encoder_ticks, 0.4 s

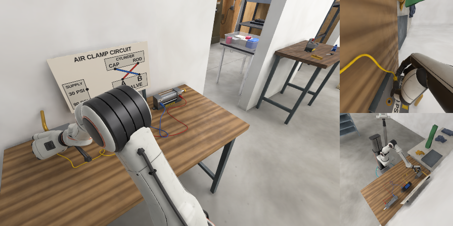R joints -14 28 106 -56 -32 -11, 763 261 930, 81 -1 -59, 1 100 0, 0, tips 24 51 155, 27 80 157, 9 63 90, -14 61 80, -31 60 72. Torso joints 480. Base. Camera 12 107 1558, 63 -45 -63, -58 -81 0
1885,2368,3257,1415,1683,1919,0,24,51,155,27,80,157,9,63,90,-14,61,80,-31,60,72,480,0,0,2048

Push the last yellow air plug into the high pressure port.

1885,2366,3260,1413,1682,1920,2,24,49,155,27,82,157,9,64,90,-15,61,80,-31,60,72,480,0,0,2048
